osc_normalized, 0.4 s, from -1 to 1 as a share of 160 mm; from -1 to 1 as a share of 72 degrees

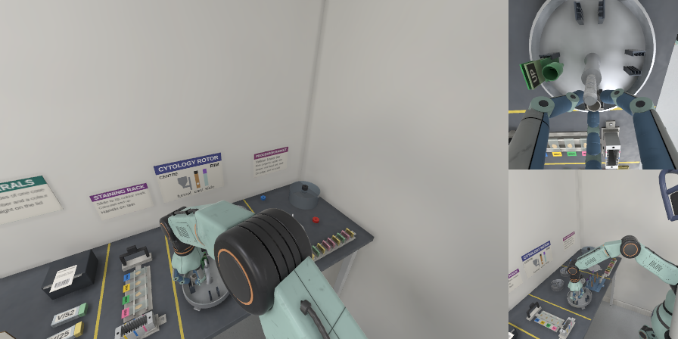R 468 374 79, 1 -1 -100, -99 16 -1, 23, tips 0 -20 147, 17 10 147, -17 10 146. Base. Head -5 30. Camera 64 202 720, 87 -8 -49, -9 -100 0

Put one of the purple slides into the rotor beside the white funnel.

[0.011, -0.027, 0.219, 0.000, 0.000, -0.028, 0.66, 0.000, 0.000, 0.000, 0.000, 0.000, 0.000, 0.000, 0.000, 0.000, 0.000, 0.000, 0.000, 0.000, 0.000]
